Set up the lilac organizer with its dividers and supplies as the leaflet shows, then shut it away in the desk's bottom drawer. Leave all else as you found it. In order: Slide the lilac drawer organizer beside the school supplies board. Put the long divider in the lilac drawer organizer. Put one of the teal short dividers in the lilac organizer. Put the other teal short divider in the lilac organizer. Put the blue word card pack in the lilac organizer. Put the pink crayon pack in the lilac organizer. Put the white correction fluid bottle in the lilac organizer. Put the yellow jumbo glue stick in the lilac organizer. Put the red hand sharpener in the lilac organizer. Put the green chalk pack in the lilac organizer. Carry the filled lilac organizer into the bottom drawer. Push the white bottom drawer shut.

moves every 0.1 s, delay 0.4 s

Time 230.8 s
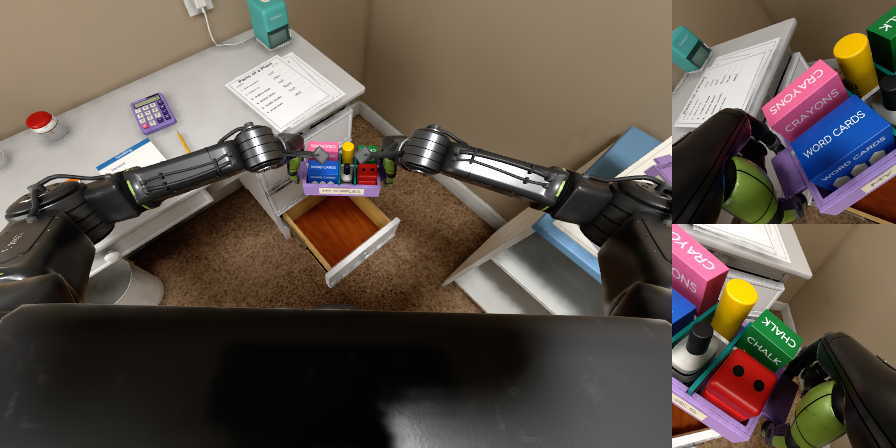C565 R526642351496600501492499600029t514516624i514575625m506545563r490543556l478542551e599585290 L474643352504600499487500401028t516481624i514422625m506455562r490457556l478458551e399589292 E501565

R500518499e500521501 L500517499e500520501
R500519499e500521501 L500518499e500521501
R500519499e500521501 L500519499e501521501
R500519499e499521500 L500519499e501521501
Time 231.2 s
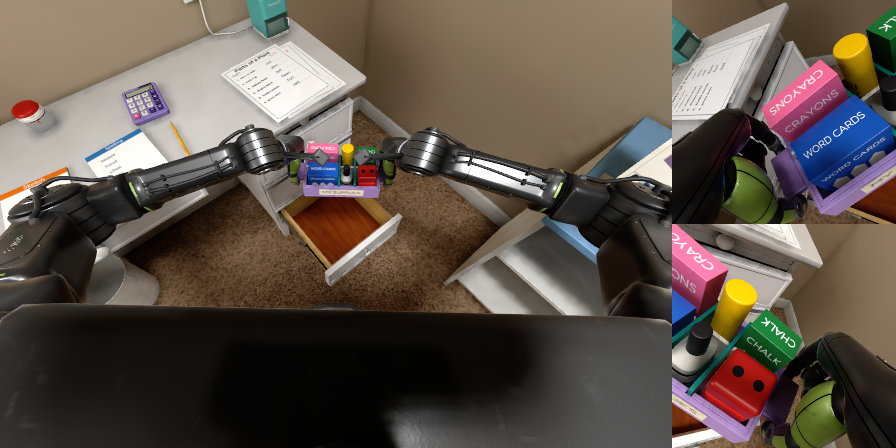C565 R526643351496600501492499600029t514516624i514575625m506545563r490543556l478542551e599586290 L474644352504600499487500401028t515481624i514422625m506455562r490457556l478458551e400590292 E501565

R500518499e499520500 L500518499e501520501
R500519499e499520500 L500519499e501520500
R500516499e500519501 L500517499e500519501
R500517499e500520501 L500518500e500520501
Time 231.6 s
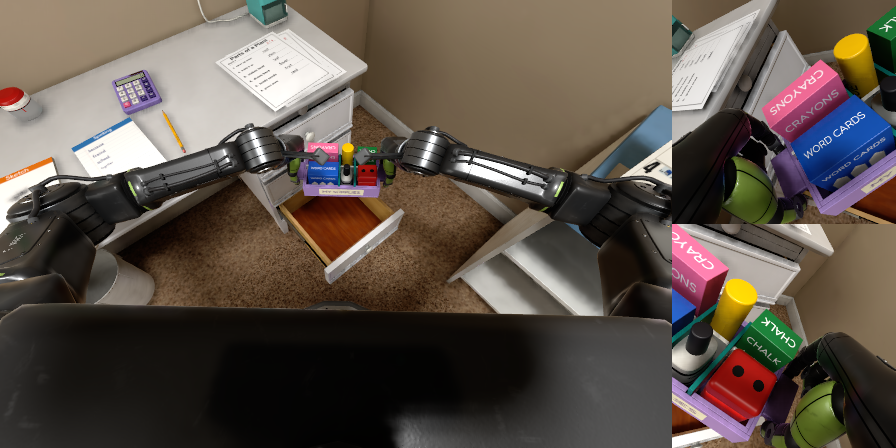C565 R526642351495600501492499600029t515516624i515575625m506545563r490543556l478542551e599585290 L473643352504600499487500401028t515481624i514422625m506455562r490457556l478458551e399590292 E501565

R500520499e499522500 L500519500e501521501
R500520499e499521500 L500519499e501521500
R499518499e499520501 L500518499e500520500
R500517499e500519501 L500517499e500519501
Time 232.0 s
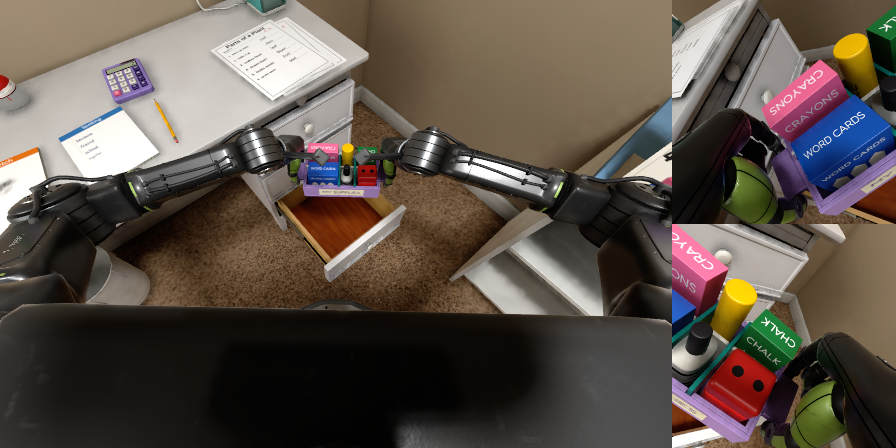C565 R526642351496600501492499600029t515516624i515575625m506545563r490543556l478542551e599585290 L474643352504600499487500401028t515481624i514422625m506455562r490457556l478458551e400590292 E501565

R500517499e500520501 L500517499e500519501
R500518500e499521500 L500519499e500521500
R500518500e499521500 L500519499e501521500
R500518499e500520501 L500518499e501520501
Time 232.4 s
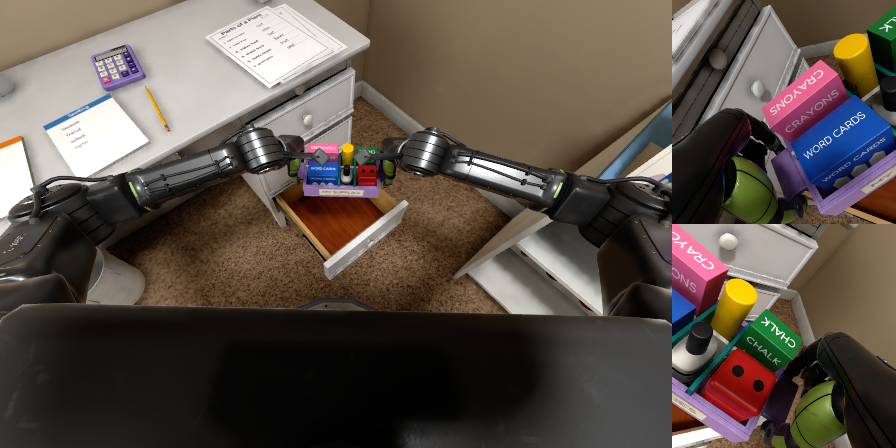C565 R526643351496600501492499600029t515516624i515575625m506545563r490543556l478542551e599586290 L473644352504600499487500401028t515481624i514422625m506455562r490457556l478458551e400590292 E501565

R500519499e500520501 L500518500e500520501
R500519499e500521501 L500518499e500520501
R500518499e500521500 L500518499e500521501
R500518499e500521500 L500519500e500521500
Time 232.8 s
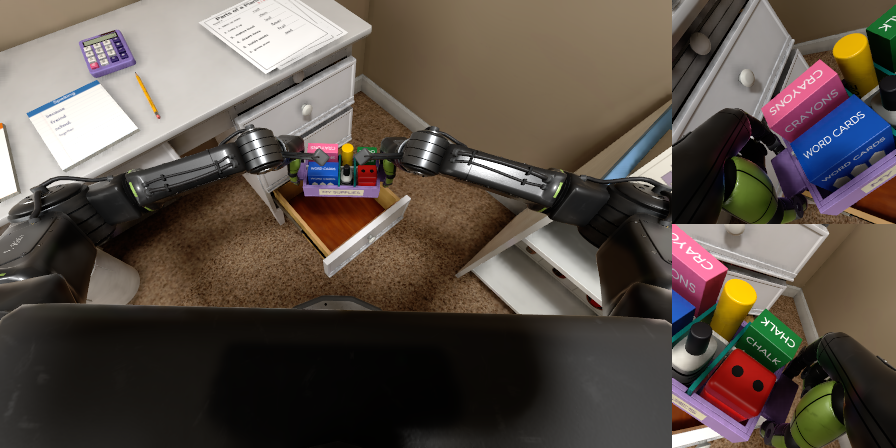C565 R526642351496600501492499600029t515516624i515575625m506545563r490543556l478542551e599586290 L473644352504600499487500401028t515481624i514422625m506455562r490457556l478458551e400590292 E501565

R500519500e499521500 L500519499e501521500
R500519500e499520500 L500519499e500520500
R499517499e500519501 L500517499e500519501
R500518499e500520501 L500518500e500520501
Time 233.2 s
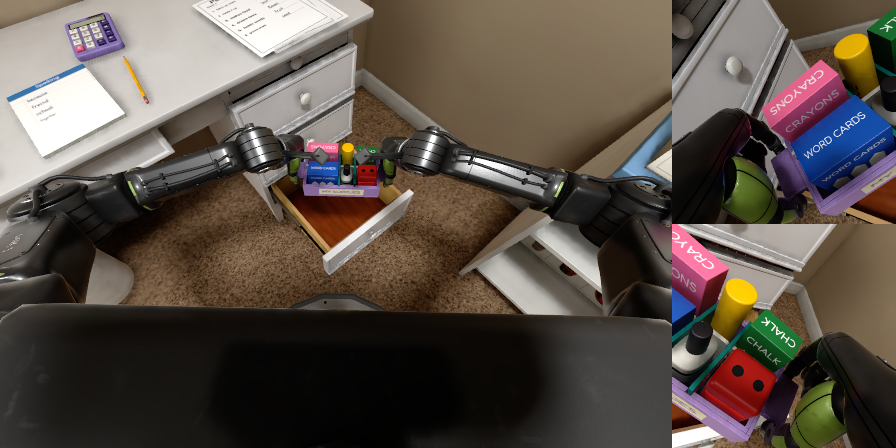C565 R526642351495600501492499600029t515516624i515575625m506545563r490543556l478542551e599585291 L473643352504600499487500401028t515481624i514422625m506455562r490457556l478458551e399590293 E501565

R500519499e500521500 L500519500e500521500
R500519499e499521500 L500519499e501521500
R500518500e499520500 L500518499e500520500
R500517500e500519501 L500517499e500519501
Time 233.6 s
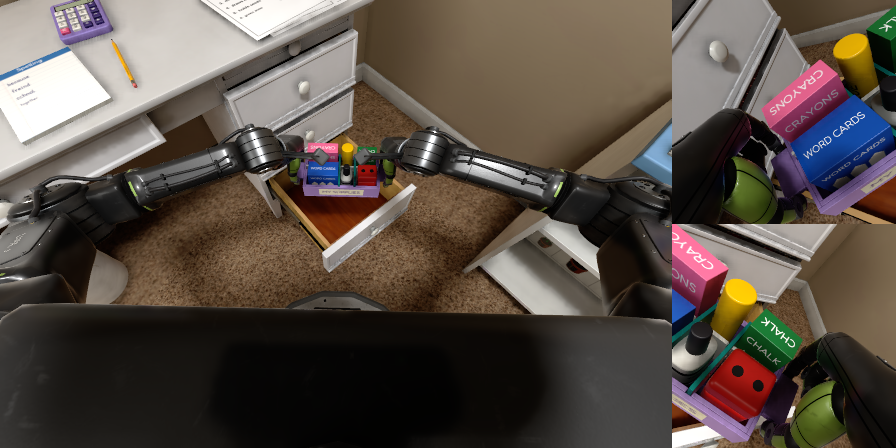C565 R526642351496600501492499600029t515516624i515575625m506545563r490543556l478542551e599585291 L473643352504600499487500401028t515481624i514422625m506455562r490457556l478458551e400590293 E501565

R500518499e500520501 L500518500e500520501
R500519499e500521500 L500518500e500521501
R500518499e500521500 L501517499e500520501
R500515500e500520501 L500515499e500519501
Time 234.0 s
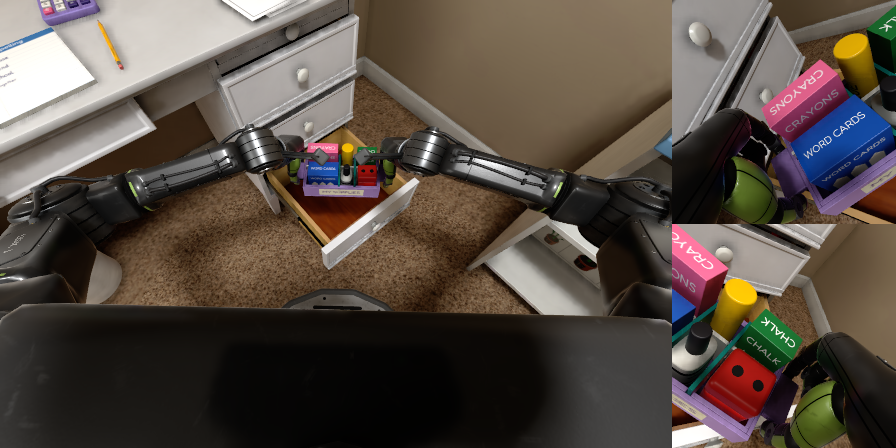C565 R526642351496600501492499600029t515516624i515575625m506545563r490543556l478542551e599586291 L473644352504600499487500401028t515481624i514422625m506455562r490457556l478458551e400590293 E501565

R500511500e500517501 L500512500e499517501
R499508500e500512501 L500509500e500513501
R500505500e500508501 L500505499e500508500
R500502499 L500502499
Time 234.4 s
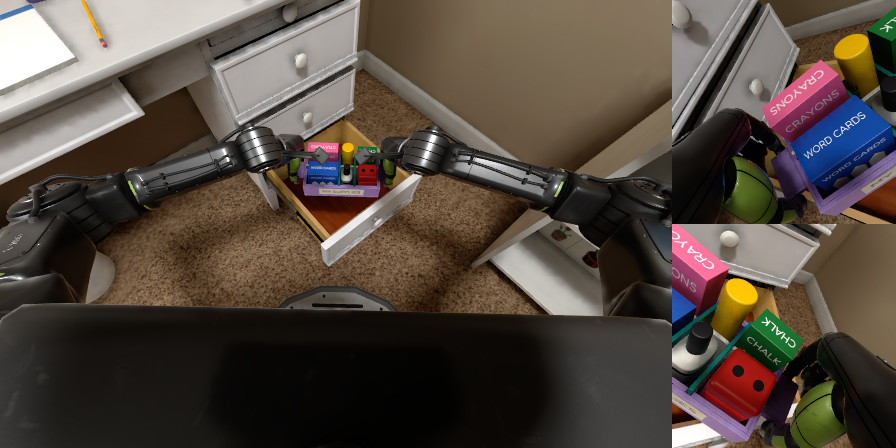C565 R526642351496600501492499600029t515516624i515575625m506545563r490543556l478542551e599586291 L474643352504600499487500401028t515481624i514422625m506455562r490457556l478458551e400591293 E501565

R500500499
hold
hold
hold
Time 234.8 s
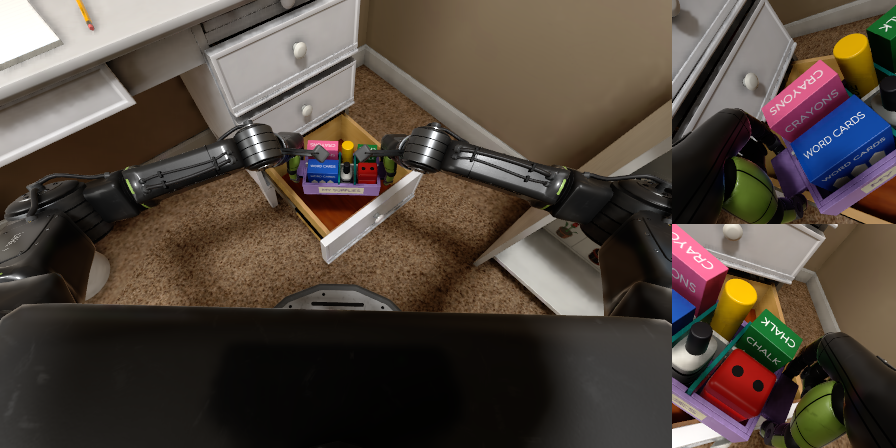C565 R526640351496600501492499600029t515516624i515575625m506545563r490543556l478542551e599586291 L473641352504600499487500401028t515481624i514422625m506455562r490457556l478458551e399590293 E501565

hold
R500503499e500505501 L500503500e500505501
R500511499e500513501 L500511500e500513501
R500518499e500520500 L500518499e500520500
R500520500e500521500 L500520499e500521500
R500518500e500520501 L500518499e500520501
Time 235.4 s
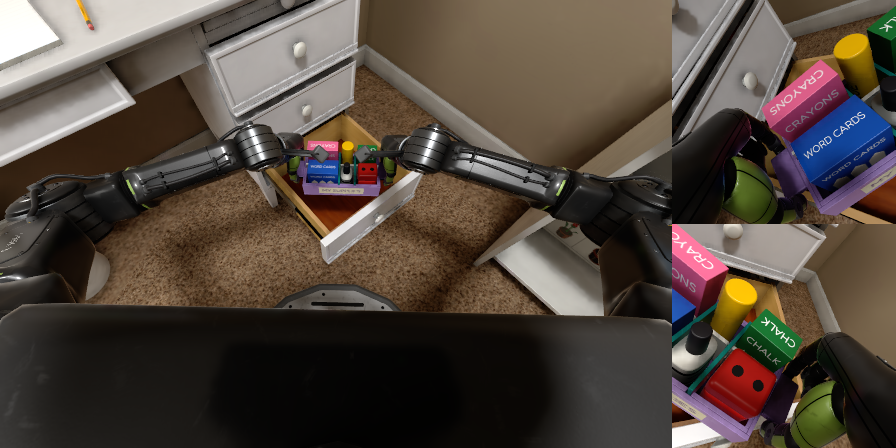C565 R526641351496600501492499600029t515516624i515575625m506545563r490543556l478542551e599586291 L473642352504600499487500401028t515481624i514422625m506455562r490457556l478458551e399590293 E501565

R500512500e500515501 L500511500e500515501
L500503500
hold
hold
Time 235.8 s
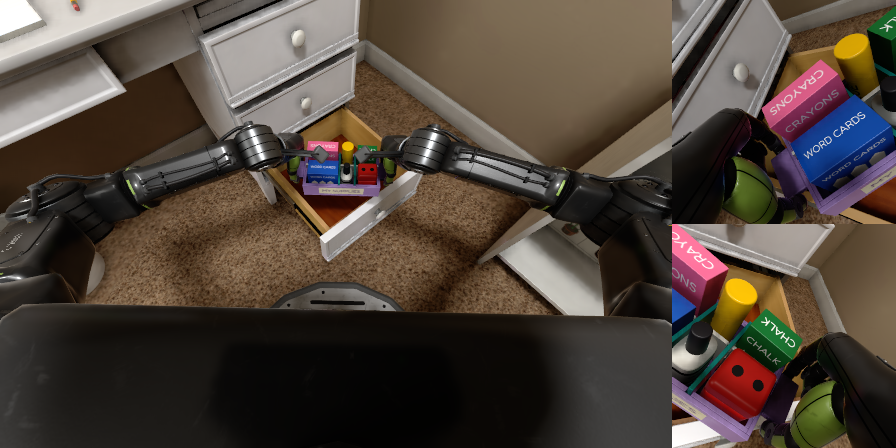C565 R526641351496600500492499600029t515516624i515575625m506545563r490543556l478542551e599587291 L473642352504600499487500401028t515481624i514422625m506455562r490457556l478458551e399592293 E501565

hold
L500499499
R499498501 L500499501
R499499508 L499499508
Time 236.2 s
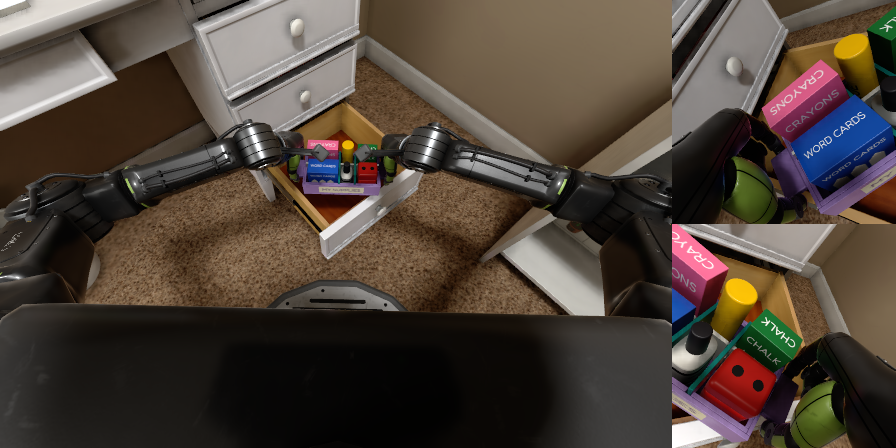C565 R526640351495600501492499600029t515516624i515575625m506545563r490543556l478542551e599585291 L473641352504600499487500401028t515481624i514422625m506455562r490457556l478458551e399590293 E501565

R498500517 L498499518
R496501529500501500500 L497501531500501500500
R495501538 L496502541
R495501542501501500500 L495502544500501500500
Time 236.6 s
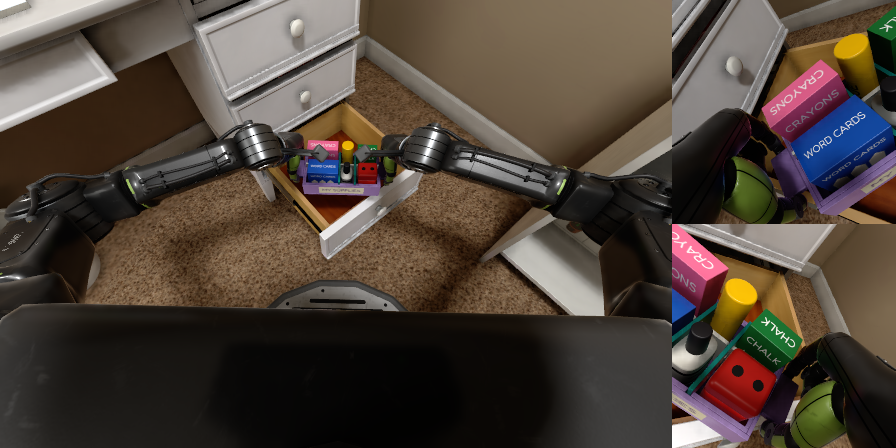C565 R526641351496600501492499600029t515516624i515575625m506545563r490543556l478542551e599586291 L473642352504600499487500401028t515481624i514422625m506455562r490457556l478458551e399590293 E501565

R496501539501501500500 L496501541e517492516
R497500530 L497499532501501500500
R498499520501501501500 L498498521
R499499509 L499498509
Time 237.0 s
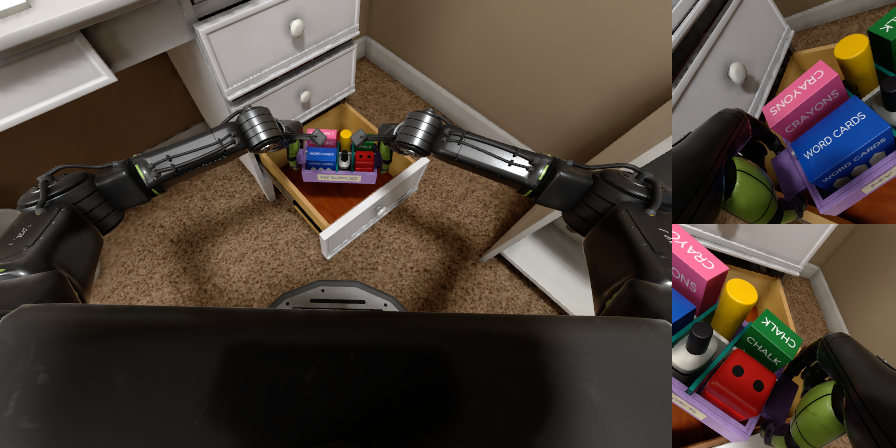C565 R524642363496600500493500600029t515516624i515575625m506545563r490543556l478542551e593586296 L472643365504600499486499401028t515482624i514422625m506455562r490457556l478458551e404589297 E501565

Re498497502
L500498499
hold
R500500499 L500500500
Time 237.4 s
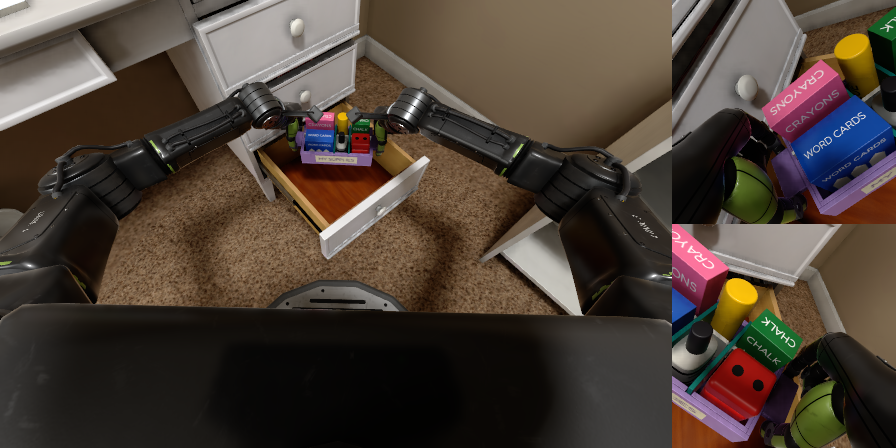C565 R523643377496600500494500600029t515516624i515575625m506545563r490543556l478542551e585585301 L471644379504600499485499401028t515482624i514422625m506455562r490457556l478458551e410587302 E501565

R501506501 L500506501
R501515504500500499500 L501516503
R501527504 L501527503500500499500
R501535502 L500535503
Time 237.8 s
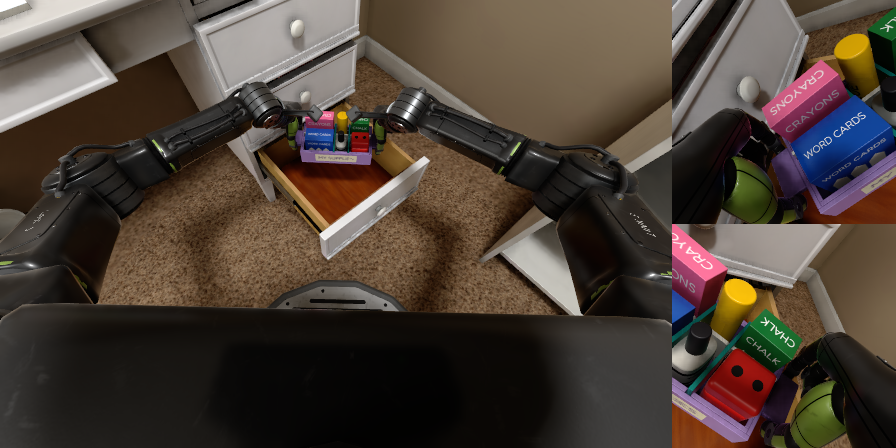C565 R523644377495600500495499600029t515516624i515575625m506545563r490543556l478542551e584585301 L471645379504600499485500401028t515482624i514422625m506455562r490457556l478458551e410587302 E501565

R501540501 L500540501
R501541500e484515497 L500541500
R501540499e483514497 L500539500
R501536500e482514497 L500535500
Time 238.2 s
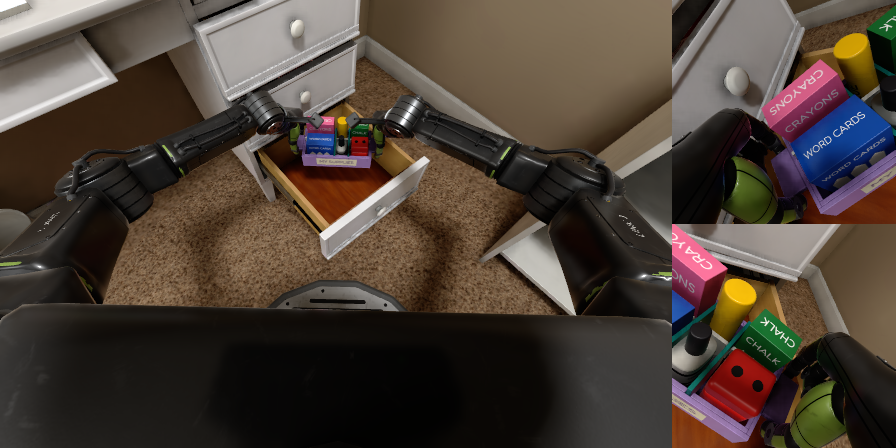C565 R523651379496600500495500600029t515516624i515575625m506545563r490543556l478542551e581588301 L471652381504600499485499401028t515481624i514422625m506455562r490457556l478458551e413590302 E501565

R501530499501500500500e483512497 L499529500
R501523499 L499524499
R501518500 L500517500
R501514500t500521496 L500514500
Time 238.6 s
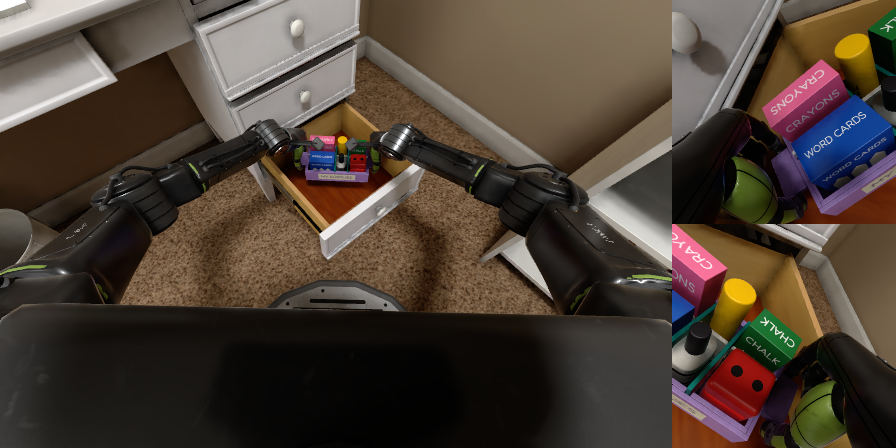C565 R523669379496600500494500600029t515516624i515575625m506545563r490543556l478542551e574594300 L471671381505600498485499401028t515481624i514422625m506455562r490457556l478458551e421597300 E501565

L499507500
R501500499
hold
hold
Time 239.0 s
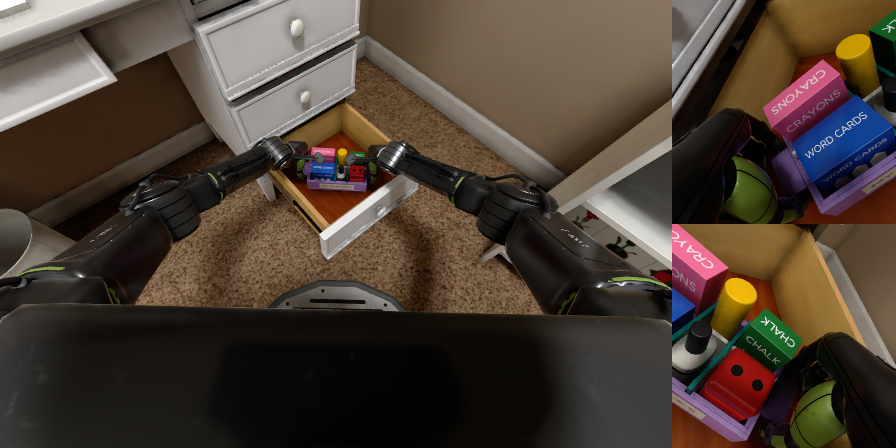C565 R523680379496600500494500600029t515516624i515575625m506545563r490543556l478542551e567599299 L471682381505600499484499401028t515481624i515422625m506455562r490457556l478458551e428600300 E501565

R500498500
R500499500 L499498500
R500500500 L499500500
R501501500 L500501500
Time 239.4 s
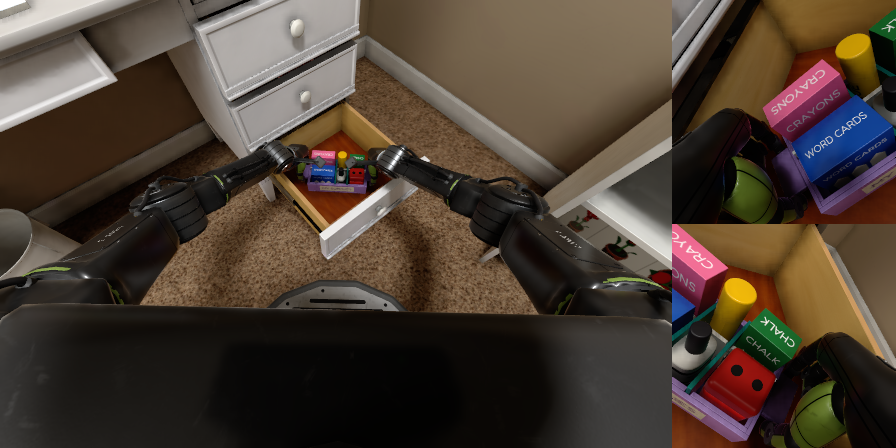C565 R523684379496600500494499600029t515516624i515575625m506545563r490543556l478542551e565600298 L471685381505600499484500401028t515481624i515422625m506455562r490457556l478458551e430601300 E501565

R501501500
R501500499 L500500500
R501500499 L500500500
R501500500 L500500499
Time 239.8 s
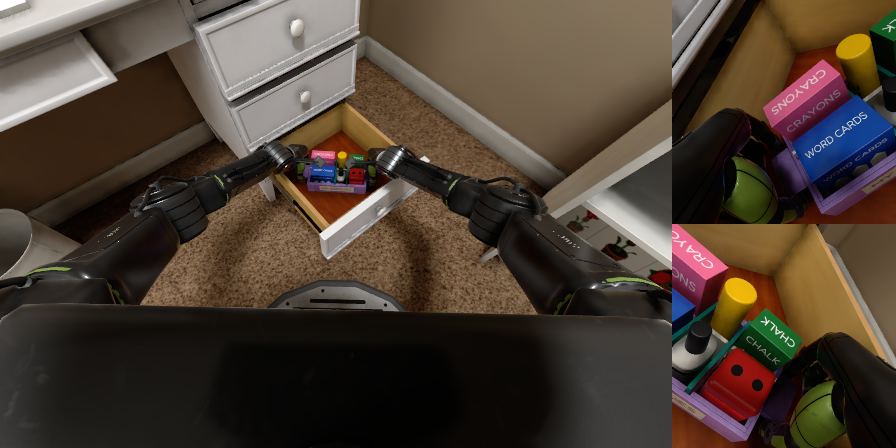C565 R523684379496600500494499600029t515516624i515575625m506545563r490543556l478542551e565600298 L471685381505600499485500401028t516481624i515422625m506455562r490457556l478458551e431601300 E501565

R500497500 L500498499
hold
hold
hold
